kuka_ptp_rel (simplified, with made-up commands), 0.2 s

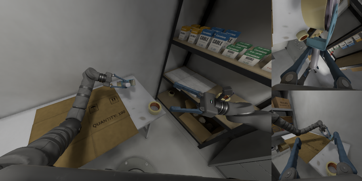R joints 62 90 -85 134 3 36 -141, 385 -165 349, 30 95 -1, 94 -30 15, 124. L joints 35 19 -9 82 -129 107 35, 609 106 204, 12 -90 -42, 70 -22 68, 22. Camera 100 4 677, 69 4 -72, 5 -100 0

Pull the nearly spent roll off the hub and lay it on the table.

R: PTP_REL {A1 -0.19, A2 -5.42, A3 0.56, A4 -1.93, A5 -0.75, A6 -2.25, A7 -1.43}
L: PTP_REL {A1 1.71, A2 -1.00, A3 1.29, A4 -0.59, A5 0.01, A6 2.99, A7 11.38}
L: GRIP(0.0)
